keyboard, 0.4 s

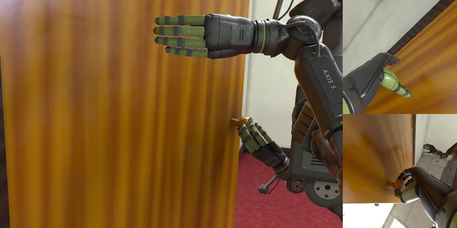R 250 396 1404, -48 -70 53, -53 -26 -81, 39, tips 17 34 122, 23 85 125, 4 90 126, -13 73 121, -28 77 109. L 17 51 886, -83 4 56, 56 7 82, 96, tips 15 12 123, 21 -106 124, 4 -106 125, -13 -107 122, -28 -104 102. Camera 1357, 1 24 97, 100 -3 0

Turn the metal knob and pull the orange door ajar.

R> d3 s3 k1 e1 j1 x15
